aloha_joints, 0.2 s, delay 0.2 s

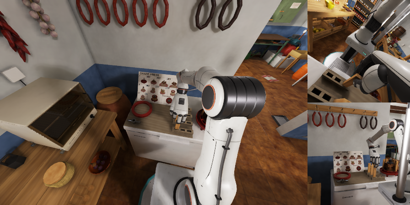R joints -10 23 98 -33 117 149, 468 78 1027, 1 0 -100, -100 -1 -1, 9, tips 21 50 176, 34 80 178, 9 80 178, -14 61 79, -31 60 72. Torso joints 569. Base. Head 12 46. Camera 21 173 1636, 68 14 -72, 20 -98 0
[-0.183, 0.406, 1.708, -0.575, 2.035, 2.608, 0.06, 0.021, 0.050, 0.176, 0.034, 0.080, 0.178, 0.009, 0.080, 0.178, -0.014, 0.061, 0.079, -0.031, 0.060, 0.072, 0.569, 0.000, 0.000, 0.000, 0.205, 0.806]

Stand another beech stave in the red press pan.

[-0.072, 0.369, 1.650, -0.735, 2.196, 2.425, 0.00, 0.023, 0.068, 0.170, 0.032, 0.072, 0.175, 0.008, 0.071, 0.174, -0.014, 0.061, 0.079, -0.031, 0.060, 0.072, 0.569, 0.000, 0.000, 0.000, 0.204, 0.806]
